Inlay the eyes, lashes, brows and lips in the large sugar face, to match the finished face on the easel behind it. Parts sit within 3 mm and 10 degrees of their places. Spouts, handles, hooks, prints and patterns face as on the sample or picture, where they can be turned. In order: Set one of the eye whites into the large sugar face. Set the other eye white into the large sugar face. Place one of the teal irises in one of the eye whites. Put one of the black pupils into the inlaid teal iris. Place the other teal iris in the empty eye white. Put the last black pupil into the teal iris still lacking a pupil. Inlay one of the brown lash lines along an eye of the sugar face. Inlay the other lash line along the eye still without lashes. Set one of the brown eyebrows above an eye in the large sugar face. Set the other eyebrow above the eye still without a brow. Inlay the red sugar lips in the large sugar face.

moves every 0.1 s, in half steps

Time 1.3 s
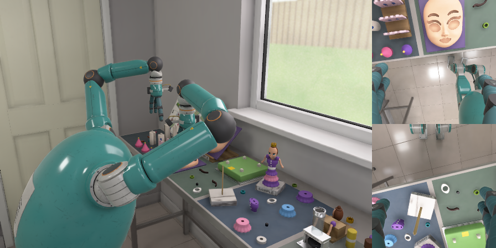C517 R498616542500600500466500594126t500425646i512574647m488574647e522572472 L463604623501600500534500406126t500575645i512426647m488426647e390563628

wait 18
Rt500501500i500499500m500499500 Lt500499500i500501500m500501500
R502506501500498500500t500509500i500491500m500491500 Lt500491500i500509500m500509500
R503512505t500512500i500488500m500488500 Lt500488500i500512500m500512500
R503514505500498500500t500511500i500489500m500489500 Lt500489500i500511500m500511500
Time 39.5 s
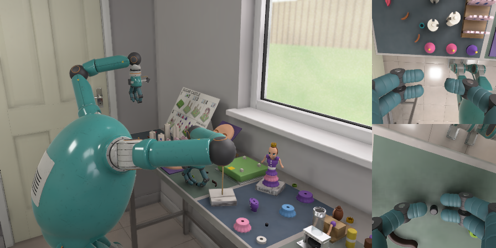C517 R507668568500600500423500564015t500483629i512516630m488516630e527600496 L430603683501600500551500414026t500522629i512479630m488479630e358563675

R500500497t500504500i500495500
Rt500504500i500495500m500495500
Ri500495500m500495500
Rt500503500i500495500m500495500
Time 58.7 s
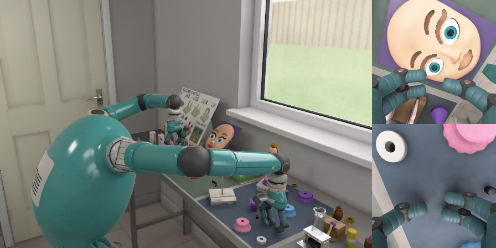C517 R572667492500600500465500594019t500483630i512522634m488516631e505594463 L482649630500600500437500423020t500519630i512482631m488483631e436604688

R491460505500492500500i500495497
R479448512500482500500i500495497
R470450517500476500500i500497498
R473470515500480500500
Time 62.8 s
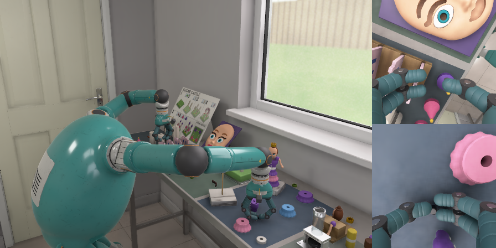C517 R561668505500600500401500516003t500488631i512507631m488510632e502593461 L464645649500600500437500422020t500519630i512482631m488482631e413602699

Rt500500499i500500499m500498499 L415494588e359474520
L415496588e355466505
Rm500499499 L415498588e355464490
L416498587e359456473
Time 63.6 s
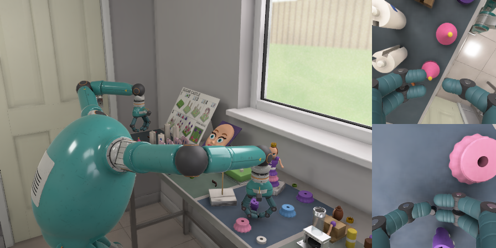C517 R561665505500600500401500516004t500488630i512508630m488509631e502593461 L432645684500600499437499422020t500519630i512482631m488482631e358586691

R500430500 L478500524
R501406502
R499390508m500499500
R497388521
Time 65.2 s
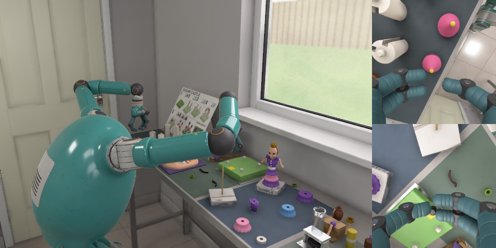C517 R538633573500600499401501516003t500488629i512507630m488509631e526593499 L430645686499600500437499422020t500519630i512482631m488482631e355585689

R416502587503500500500
R410498582
R407498579
R406502577501500502500e502488580
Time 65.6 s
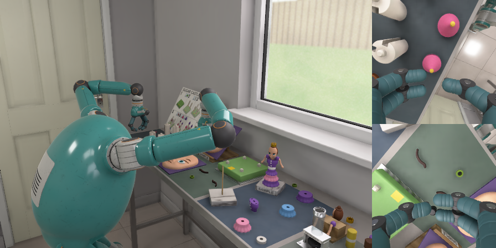C517 R518633590501600500401501516003t500488629i512507630m488509631e529593516 L430645686500600500437500422020t500519630i512482631m488482631e355585689

R407506579
R410512582
R416522587501500502500
R425528590e479502602
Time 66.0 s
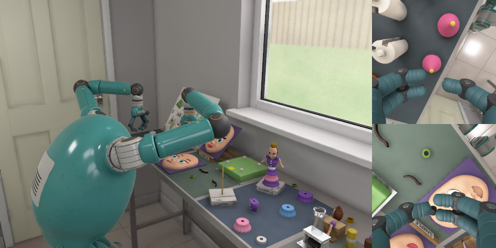C517 R499636608500600499401501516003t500488629i512507630m488509631e527592536 L430645686499600500437499422020t500519630i512482631m488482631e355585689

R433538594
R438544594501500502500
R443546593
R448544587
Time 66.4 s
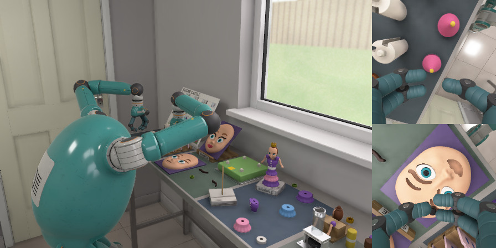C517 R486646628500600499401500516003t500488629i512507630m488509631e520595558 L430645686499600500437499422020t500519630i512482631m488482631e355585689

R459540563
R476534539
R489520518
R497506505
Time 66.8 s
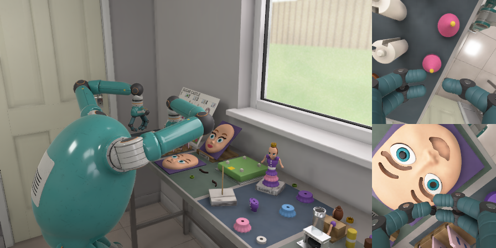C517 R481651636500600500401500516003t500488629i512507630m488509631e515599568 L430645686500600500437499422020t500519630i512482631m488482631e355585689

hold
hold
R498510491
R494520481e511506485
R494526474e513508484
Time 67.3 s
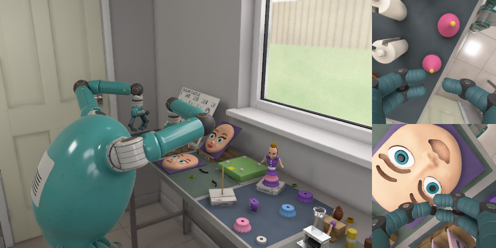C517 R481653634500600500401500516003t500488629i512507630m488509631e516600567 L430645686500600500437499422020t500519630i512482631m488482631e355585689

R494526474t500501500m500498499e511506485
R497524484
R498518494
R499516498
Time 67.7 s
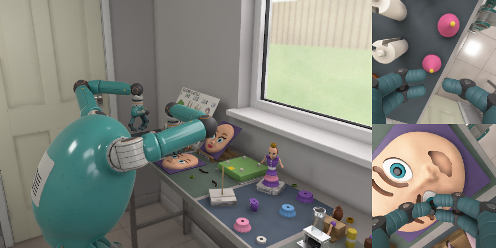C517 R480658630500600500401500516003t500488630i512507630m488509631e518601564 L430645686500600500437499422020t500519630i512482631m488482631e355585689

R498514501
R500512500
R500508500t500501499
R500504500
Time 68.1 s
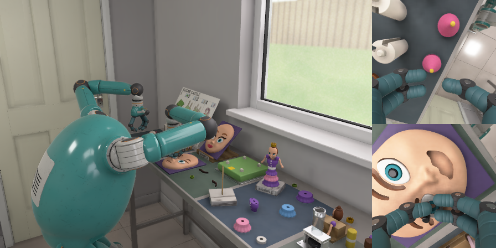C517 R480661630500600500401500516002t500489630i512507630m488507630e518603565 L430645686500600500437499422020t500519630i512482631m488482631e355585689

hold
hold
hold
R500486500t500499501i500501501m500501501
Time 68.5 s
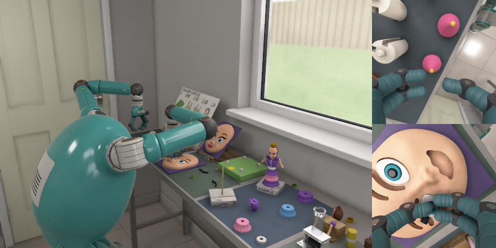C517 R480661630500600500401500516001t500489629i512507630m488507630e518603565 L430645686500600500437499422020t500519630i512482631m488482631e355585689

R500472500500498500500t500489509i500512508m500512508
R500468500500488500500t500475515i500529515m500529515
R496476498500480500500t500467514i500535514m500535514
R496484498500472500500
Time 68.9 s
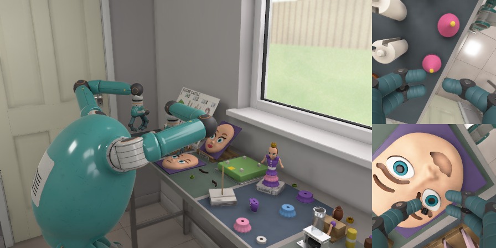C517 R480656630500600500400500508044t500469642i512530644m488530644e518600565 L430645686500600500437499422020t500519630i512482631m488482631e355585689

R496490498500468500500i500516503m500516503
R496492498500466500500
R495494497500466500500
R495494497500468500500t500499500
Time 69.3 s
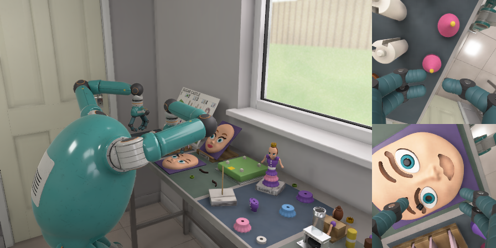C517 R479654629500600500401500484074t500454645i512545647m488545647e517600565 L430645686500600500437499422020t500519630i512482631m488482631e355585689

R496494498500468500500
R494492500500466500500
R494492500500466500500
R495492497500468500500
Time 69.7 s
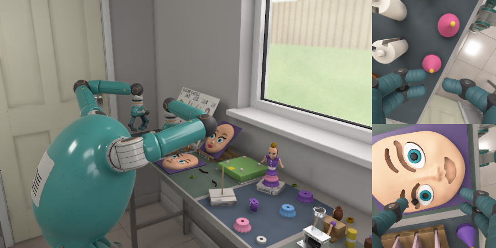C517 R478652629500600500408500460075t500453646i512545647m488546647e517600565 L430645686500600500437499422020t500519630i512482631m488482631e355585689

R495494497500468500500e500492497
R496494498500466500500
R496492498500468500500
R496494498500470500500
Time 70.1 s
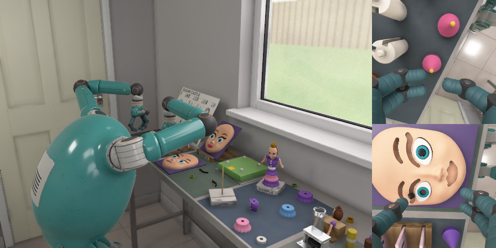C517 R477651629500600500421500439075t500453646i512545647m488546647e517599565 L430645686500600500437499422020t500519630i512482631m488482631e355585689

R496494498500474500500
R497496500500484500500
hold
R500500500
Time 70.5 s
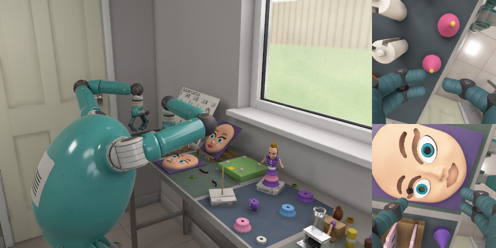C517 R476650628500600500429500429075t500453646i512545647m488546647e517599565 L430645686500600500437499422020t500519630i512482631m488482631e355585689

hold
R502502499500500500500
R502508496500496500500
R504514492500490500500
R504518489500488500500
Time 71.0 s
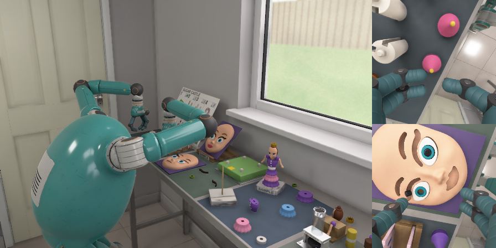C517 R476652627500600500433500426075t500453646i512545647m488546647e518601564 L430645686500600500437499422020t500519630i512482631m488482631e355585689

R504520489500490500500
R502520493500494500500
R502516499
R501510502
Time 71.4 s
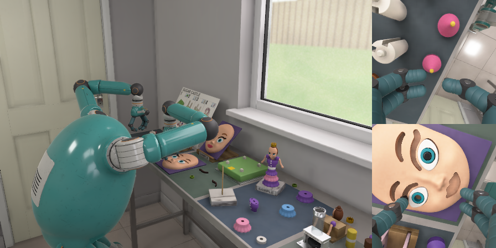C517 R477655626500600500435500424075t500453646i512545647m488546647e519603563 L430645686500600500437499422020t500519630i512482631m488482631e355585689

R500506503
R503504503
R504502505
R505500506t500499500
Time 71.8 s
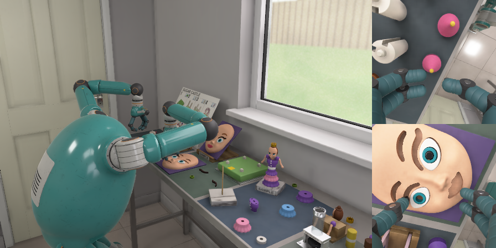C517 R477656627500600500435500424074t500454646i512545647m488546647e519604563 L430645686500600500437500422020t500519630i512482631m488482631e355585689

R505500506
R505502506t500498500
R505502506
R506502508
